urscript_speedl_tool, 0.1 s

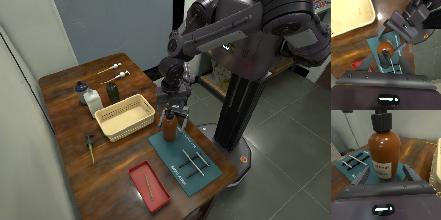R 21 713 555, -33 32 -89, -94 -2 34, 96. L 17 583 542, 0 100 0, 98 0 20, 76. Base. Camera 774, -1 73 69, 100 1 0

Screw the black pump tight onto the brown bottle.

speedl(in_tool([0.050, 0.005, -0.196, 0.00, 0.00, 0.00]), a=5) # right
rq_move(32) # right
speedl(in_tool([-0.011, 0.030, -0.212, 0.00, 0.00, 0.00]), a=5) # left
rq_move(79) # left
set_base([0.000, 0.000, 0.00])
